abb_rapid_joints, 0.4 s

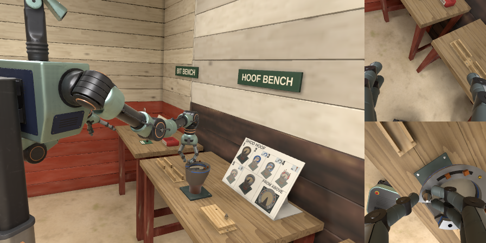R joints 52 5 43 3 -95 63, 660 -284 180, 0 0 -100, 39 -92 0, 18, tips 0 -18 145, 12 17 147, -12 17 146. L joints 5 0 126 0 -89 111, 545 235 280, 67 -1 -75, 27 -93 25, 126, tips 0 75 145, 12 -74 147, -12 -74 147. Torso joints 840. Base. Camera -456 -837 675, 86 46 -22, 48 -87 4
T_ROB_R: MoveAbsJ [52.1,4.6,43.0,2.8,-95.1,63.4], vmax, fine, tool0;
T_ROB_R: g_MoveTo 18.2;
T_ROB_R: Set_thumb [0.0,-18.2,145.2];
T_ROB_R: Set_index [11.5,17.2,146.5];
T_ROB_R: Set_middle [-11.5,17.0,146.2];
T_ROB_L: MoveAbsJ [4.9,-0.4,125.8,0.0,-88.8,111.4], vmax, fine, tool0;
T_ROB_L: g_MoveTo 126.1;
T_ROB_L: Set_thumb [0.0,74.9,145.4];
T_ROB_L: Set_index [11.5,-74.1,146.6];
T_ROB_L: Set_middle [-11.5,-73.9,146.7];
Set_torso [839.9];
Set_base [0.0,0.0,0.0];

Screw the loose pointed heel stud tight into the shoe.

T_ROB_R: MoveAbsJ [51.8,4.8,43.6,2.9,-95.4,11.8], vmax, fine, tool0;
T_ROB_R: g_MoveTo 17.9;
T_ROB_R: Set_thumb [0.0,-17.6,145.1];
T_ROB_R: Set_index [11.5,17.3,146.7];
T_ROB_R: Set_middle [-11.5,17.6,146.3];
T_ROB_L: g_MoveTo 125.9;
T_ROB_L: Set_thumb [0.0,74.5,145.9];
T_ROB_L: Set_index [11.5,-73.3,146.4];
T_ROB_L: Set_middle [-11.5,-73.2,146.9];
Set_base [0.1,0.0,0.0];
